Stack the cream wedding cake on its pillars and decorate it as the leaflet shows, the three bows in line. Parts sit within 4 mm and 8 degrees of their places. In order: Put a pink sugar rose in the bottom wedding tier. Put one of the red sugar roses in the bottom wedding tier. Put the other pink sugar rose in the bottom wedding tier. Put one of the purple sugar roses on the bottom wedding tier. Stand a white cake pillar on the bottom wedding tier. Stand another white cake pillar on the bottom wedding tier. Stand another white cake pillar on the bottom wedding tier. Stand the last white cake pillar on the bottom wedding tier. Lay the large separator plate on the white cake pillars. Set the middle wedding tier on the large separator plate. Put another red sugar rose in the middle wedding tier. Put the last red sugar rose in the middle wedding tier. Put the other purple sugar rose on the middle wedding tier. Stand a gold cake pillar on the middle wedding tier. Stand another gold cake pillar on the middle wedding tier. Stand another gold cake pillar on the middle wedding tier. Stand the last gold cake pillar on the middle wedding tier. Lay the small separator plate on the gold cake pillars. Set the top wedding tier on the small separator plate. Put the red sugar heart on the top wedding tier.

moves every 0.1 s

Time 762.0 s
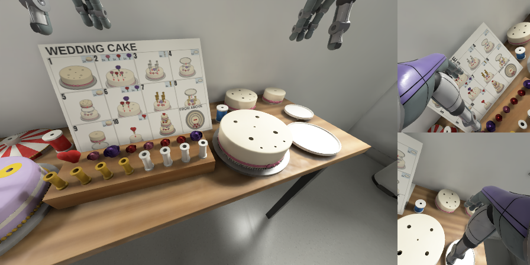C541 R557510325500600500503500600096t515488623i521606624m504606625r487607622e605506264 L459504310500600500497500400096t515512623i521394624m504394625r487393622e401500265 E502541

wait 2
R500501500 L500501500
Re501499499 Le499499499
Re502497498 Le498497498
Re502496498 Le497496498
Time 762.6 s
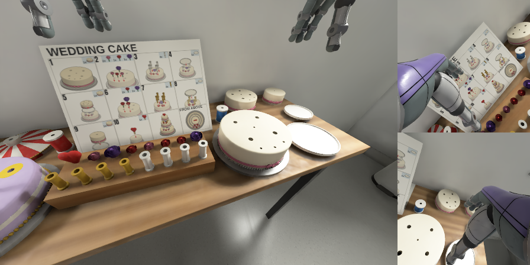C541 R557512326500600500503500600096t515488623i521606624m504606625r487607622e606506264 L459505310500600500497500400096t515512623i521394624m504394625r487393622e400501265 E502541

hold
Re502495497 Le497496498
Re503494496 Le496494497
R500500500e503493496 L500500500e496493496
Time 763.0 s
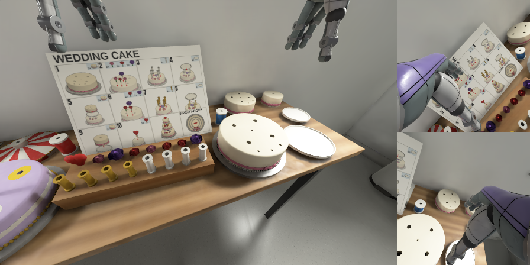C541 R557516327500600500503500600096t515488623i521606624m504606625r487607622e607509264 L459510311500600500497500400096t515512623i521394624m504394625r487393622e399503265 E502541

Re503494496 Le496494496
Re503492496 Le496493496
Re504491496 Le495492496
R500501500e504491496 L500501500e495491496
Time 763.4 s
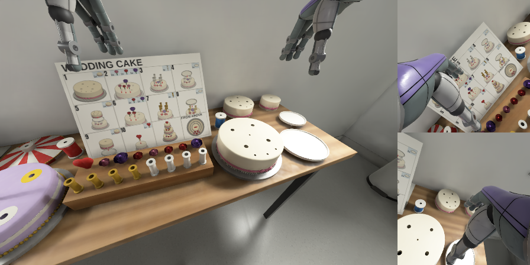C541 R557523329500600500503500600096t515488623i521606624m504606625r487607622e608512264 L459516313500600500497500400096t515512623i521394624m504394625r487393622e397507265 E502541

Re504491495 Le495491495
Re503491495 Le496491495
Re503490495 Le496491496
Re503489495 Le496489495
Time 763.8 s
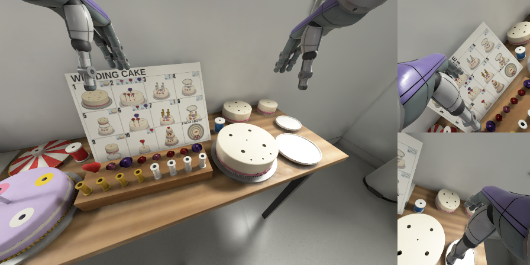C541 R557530331500600500503500600096t515488623i521606624m504606625r487607622e610515264 L459524315500600500497500400096t515512623i521394624m504394625r487393622e395510265 E502541

Re503489495 Le496489495
Re503491496 Le496491496
Re503490496 Le496491496
Re503489496 Le496490496
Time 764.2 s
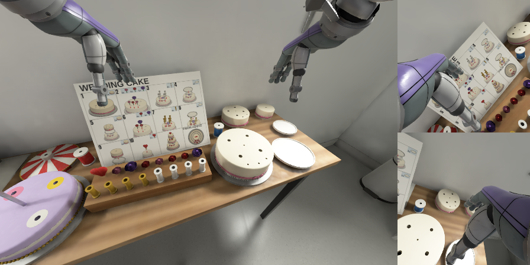C541 R557539333500600500503500600096t515488623i521606624m504606625r487607622e611519264 L459532317500600500497500400096t515512623i521394624m504394625r487393622e394514265 E502541

Re503488496 Le496488495
Re503488495 Le497487495
Re502489496 Le497489496
Re502488496 Le497489496
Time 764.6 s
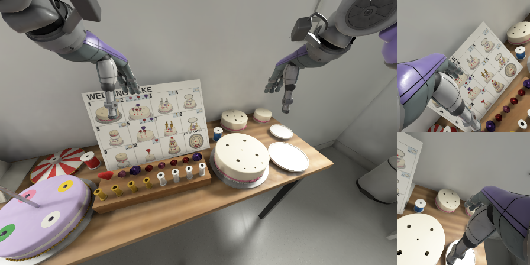C541 R557547335500600500503500600096t515488623i521606624m504606625r487607622e612522264 L459541319500600500497500400096t515512623i521394624m504394625r487393622e392517265 E502541

Re502488496 Le497488496
R500501500e502487496 Le497488496
Re501485496 Le498486496
Re501485496 Le498485495
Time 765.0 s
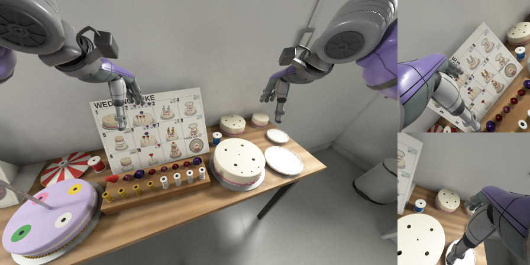C541 R557557337500600500503500600096t515488623i521606624m504606625r487607622e613526264 L459551321500600500497500400096t515512623i521394624m504394625r487393622e391521266 E502541

Re501487496 L500501500e498487496
Re500487496 Le498487496
Re500484496 Le498484496
Re500485496 Le499486496
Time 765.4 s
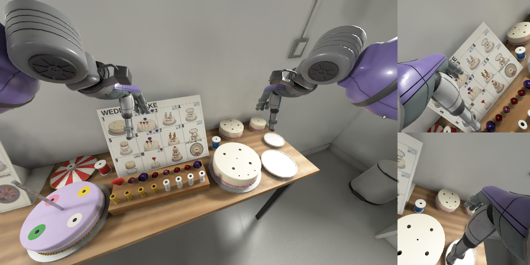C541 R557566340500600500503500600096t515488623i521606624m504606625r487607622e613529265 L459560324500600500497500400096t515512623i521394624m504394625r487393622e391524266 E502541

Re499488497 Le500488496
Re499487496 Le500486496
Re498484496 Le500484495
Re497484496 L500500500e501485495
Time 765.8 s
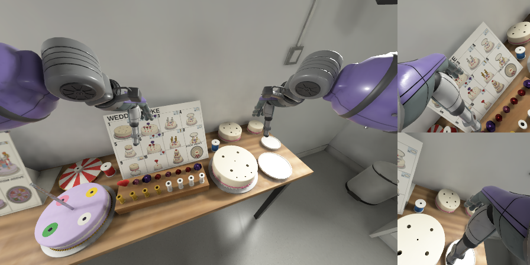C541 R558575343500600500503500600096t515488623i521606624m504606625r487607622e613532267 L459569327500600500497500400096t515512623i521394624m504394625r487393622e391527268 E502541

Re496482495 Le502482494
Re496483496 Le502482494
Re496486496 Le502486495
R500500499e497489497 Le502489496
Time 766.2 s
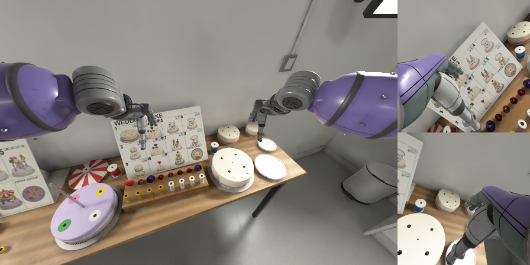C541 R558586349500600500503500600096t515488623i521606624m504606625r487607622e612535271 L460580333500600500497500400096t515512623i521394624m504394625r487393622e392530272 E502541

Re497490497 L500498500e502489496
R500499500e496491497 Le502491496
Re496491497
R500499500
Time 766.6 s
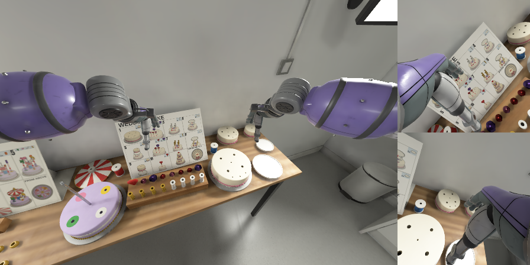C541 R558591353500600500503500600096t515488623i521606624m504606625r487607622e610536274 L460585337500600500497500400096t515512623i521394624m504394625r487393622e393531274 E502541

Re498495498 Le501494497
L500498500
R500495500 L500495500
hold
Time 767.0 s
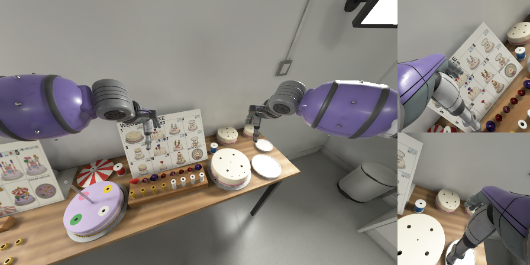C541 R558593355500600499503501600096t515488623i521606624m504606625r487607622e609537276 L460587339500600499497499400096t515512623i521394624m504394625r487393622e394532276 E502541

R500497501 L500497500
hold
hold
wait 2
R498500499500500501500
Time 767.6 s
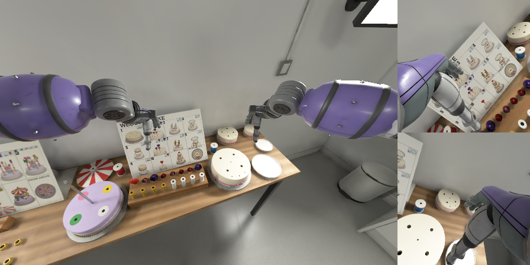C541 R558593355500600500503500600096t515488623i521606624m504606625r487607622e609537275 L460586339500600500497500400096t515512623i521394624m504394625r487393622e394531275 E502541

R495502497499499503500
R490505496497498505500
R486507495497498507500
R482509493496498509500e498510499
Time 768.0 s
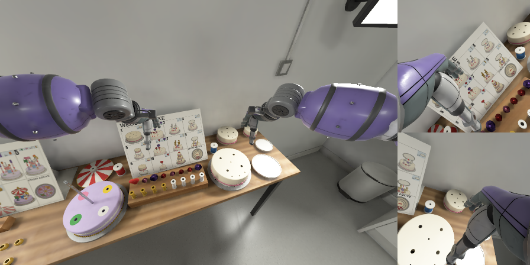C541 R552596352491600496500504600096t515488623i521606624m504606625r487607622e609538276 L460586339500600500497500400096t515512623i521394624m504394625r487393622e394531275 E502541

R479511491495497511500e498514499
R476511489494497513500e499515499
R473513487493497516500e499519499
R470508487493497518500e499519497
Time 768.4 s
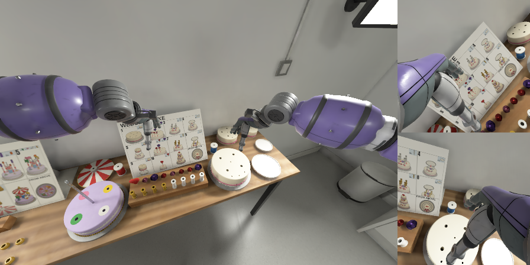C541 R540601347471594485494514599096t515488623i521606624m504606625r487607622e609545276 L460587339500600500497500400096t515512623i521394624m504394625r487393622e394532276 E502541

R469508485493497520500e499521496
R469507485493499522500e499524494
R469503486492500524500e499526493
R471498488492501525500e498527491
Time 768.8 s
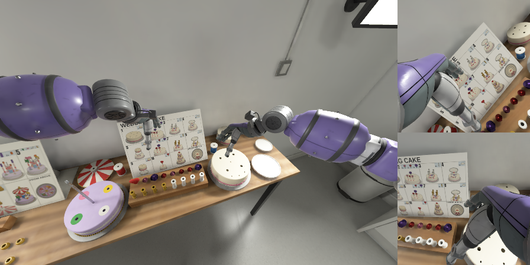C541 R525602341441577474486522597096t515488623i521606624m504606625r487607622e608555273 L460587339500600500497500400096t515512623i521394624m504394625r487393622e394531276 E502541

R475497489492503527500e498529488
R479492492493506528500e499528485
R482487495491509531500e498529483
R484476499488513537500e496531481
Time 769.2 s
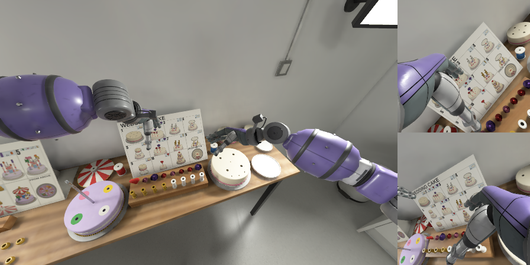C541 R515596338412539475485528595096t515488623i521606624m504606625r487607622e607569268 L460587339500600500497500400096t515512623i521394624m504394625r487393622e394532276 E502541

R488461506484516543500e494531481
R495450512479519549500
R509447518475520552500
R525450522471521554500
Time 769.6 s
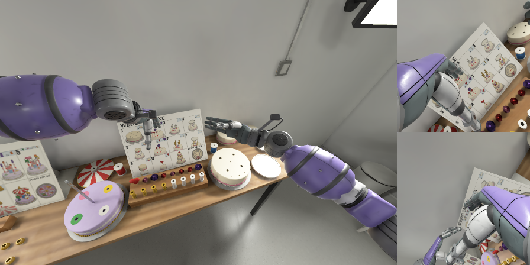C541 R516572345406465502484548586096t515488623i521606624m504606625r487607622e604581259 L460587339500600500497500400096t515512623i521394624m504394625r487393622e394531276 E502541

R542463524469520554500
R556478524468519555500e487528474
R566496521468519554500e487526471
R571514515467518553500
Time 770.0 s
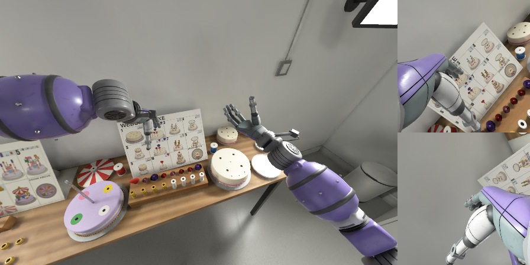C541 R544564357465423553459564565096t515488623i521606624m504606625r487607622e599593248 L460587339500600500497500400096t515512623i521394624m504394625r487393622e394531276 E502541

R572531507467517553500
R572546499467516553500e485521465
R565554489469515551500e484518464
R558563477469515551500
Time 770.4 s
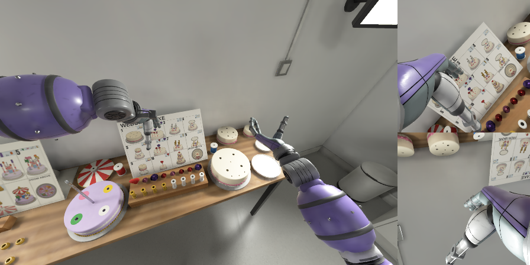C541 R577587356532460586427547550096t515488623i521606624m504606625r487607622e594601233 L460587339500600500497500400096t515512623i521394624m504394625r487393622e394532276 E502541

R548564467472515549500e485512461
R538563460474513547500e485509462
R529560453475512547500e485506461
R520551449477512544500e485503463
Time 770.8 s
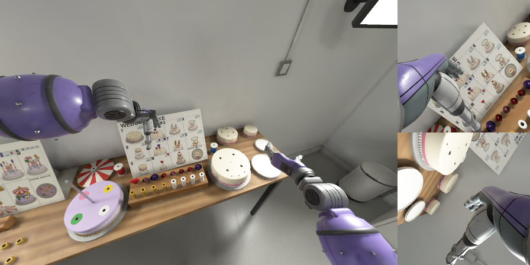C541 R594616337554527580416510553096t515488623i521606624m504606625r487607622e589604215 L460587339500600500497500400096t515512623i521394624m504394625r487393622e394531276 E502541

R513544446479511541500e486501463
R507534447483510538500e488498465
R502525448484509535500e488496467
R499517449486508533500e488494469
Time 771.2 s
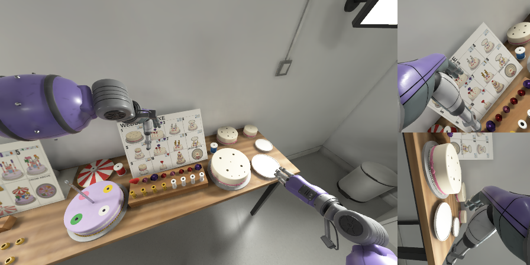C541 R596632312535572560427481566096t515488623i521606624m504606625r487607622e584603199 L460586339500600500497500400096t515512623i521394624m504394625r487393622e394531276 E502541

R497510452488507530500e490492471
R496504456490506527500e491491473
R496499460491505525500e492491476
R496495464493504522500e493491479
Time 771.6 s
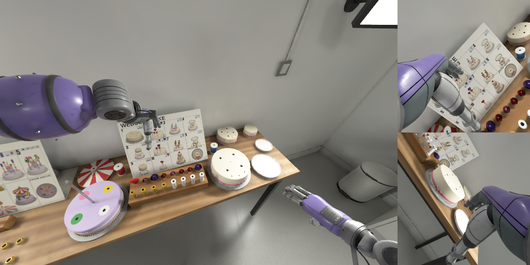C541 R594634292507589546444465575096t515488623i521606624m504606625r487607622e580599187 L460587339500600500497500400096t515512623i521394624m504394625r487393622e394531276 E502541

R495493468494503519500e494490480
R495492473495503516500e495491484
R496491477496502513500e496492486
R497492481497502511500
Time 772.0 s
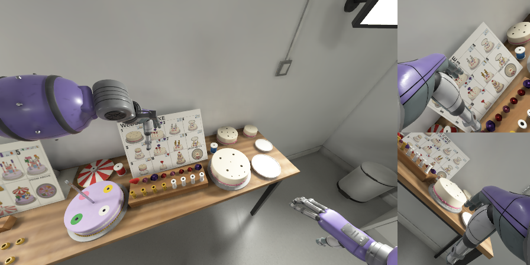C541 R591630280488591540456459580096t515488623i521606624m504606625r487607622e577595179 L460587339500600500497500400096t515512623i521394624m504394625r487393622e394531276 E502541

R498493485498501509500
R499495490498500506500
R500497495
R500499498500501501500
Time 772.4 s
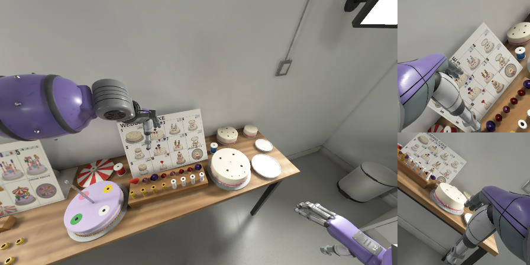C541 R590628276482591538460458581096t515488623i521606624m504606625r487607622e577592176 L460586339500600500497500400096t515512623i521394624m504394625r487393622e394531276 E502541

hold
R500500500500500500500
hold
R500500500
B500499501
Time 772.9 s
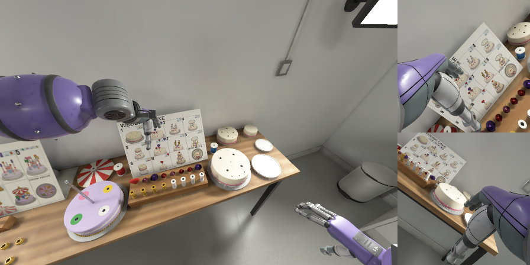C541 R590628276482591538460458581096t515488623i521606624m504606625r487607622e576592176 L460587339500600500497500400096t515512623i521394624m504394625r487393622e394531275 E502541

B501496502
R500500500 B502493503
B503490505
B504487507
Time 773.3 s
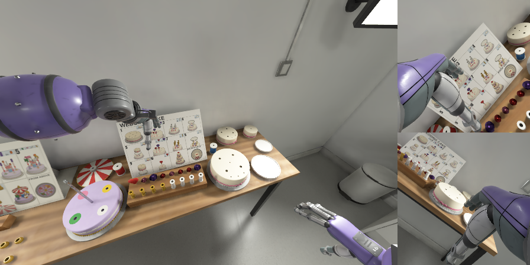C541 R590628276482591538460458581096t515488623i521606624m504606625r487607622e576592176 L460587339500600500497500400096t515512623i521394624m504394625r487393622e394531276 E502541

B505483509
B506481510
B506478511
B507475512
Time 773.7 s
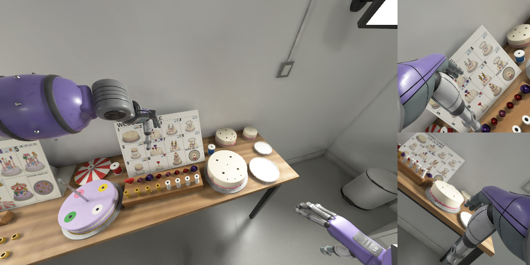C541 R590628276482591538460458581096t515488623i521606624m504606625r487607622e576592175 L460587339500600500497500400096t515512623i521394624m504394625r487393622e394531275 E502541

B508473514
B509471516
B509470516
B509467517
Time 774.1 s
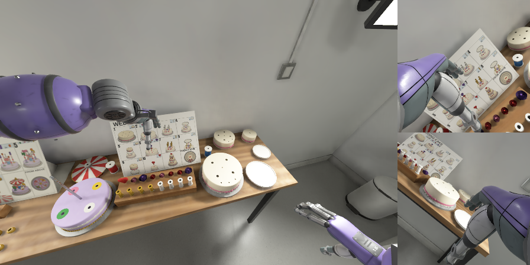C541 R590628276482591538460458581096t515488623i521606624m504606625r487607622e576592175 L460587339500600500497500400096t515512623i521394624m504394625r487393622e394531275 E502541

B510465518
B511464519
B511463519
B511463519
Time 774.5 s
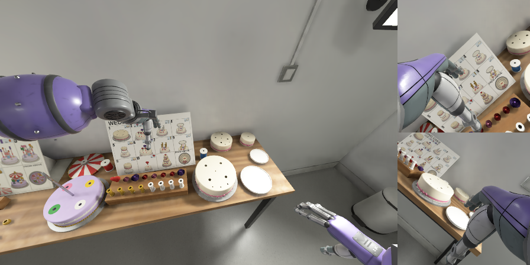C541 R590628276482591538460458581096t515488623i521606624m504606625r487607622e576592175 L460586339500600500497500400096t515512623i521394624m504394625r487393622e393531275 E502541

B512462520
B512461520
B511462519
B511463519
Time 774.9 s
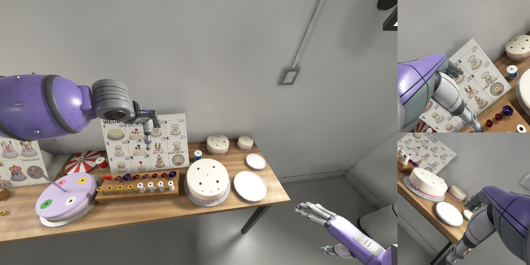C541 R590628276482591538460458581096t515488623i521606624m504606625r487607622e576592175 L460586339500600500497500400096t515512623i521394624m504394625r487393622e393531275 E502541

B511462520
B511464519
B511464519
B510466518
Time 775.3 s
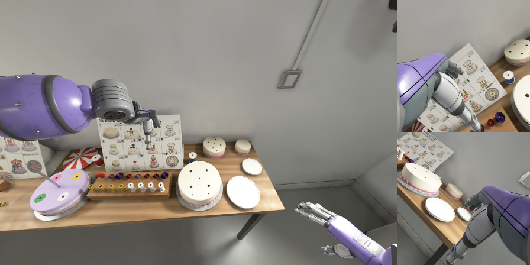C541 R590628276482591538460458581096t515488623i521606624m504606625r487607622e576592176 L460586339500600500497500400096t515512623i521394624m504394625r487393622e394531276 E502541

B509469516
B509470515
B508472515
B507474514
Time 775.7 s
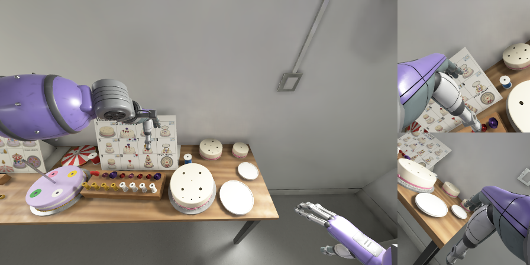C541 R590628276482591538460458581096t515488623i521606624m504606625r487607622e576592175 L460586339500600500497500400096t515512623i521394624m504394625r487393622e393531275 E502541

B507476512
B506479510
B505482509
B505485508
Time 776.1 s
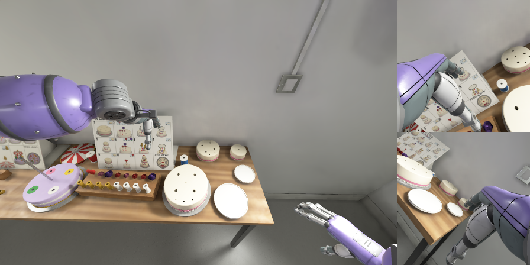C541 R590628276482591538460458581096t515488623i521606624m504606625r487607622e576592175 L460586339500600500497500400096t515512623i521394624m504394625r487393622e393531275 E502541

B504488507
B502492505
B501495503
hold
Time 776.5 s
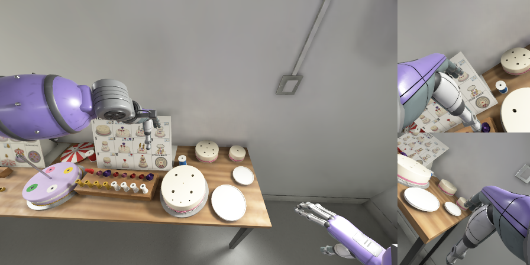C541 R590628276482591538460458581096t515488623i521606624m504606625r487607622e576592175 L460586339500600500497500400096t515512623i521394624m504394625r487393622e393531275 E502541

hold
hold
hold
L502500500500501500500
